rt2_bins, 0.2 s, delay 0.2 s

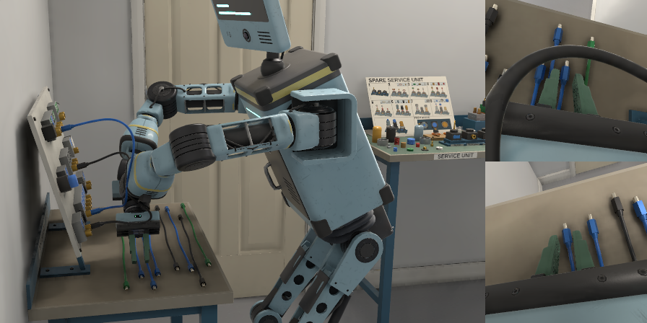R 507 -249 42, 0 -71 -71, -100 1 0, 21. L 508 224 43, 0 70 -71, 100 -1 0, 21. Base. Camera 611 1815 674, -22 -95 -23, -97 22 1

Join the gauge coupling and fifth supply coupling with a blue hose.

0 128 128 128 128 128 128 207 128 128 128 128 128 128 206 128 128 128
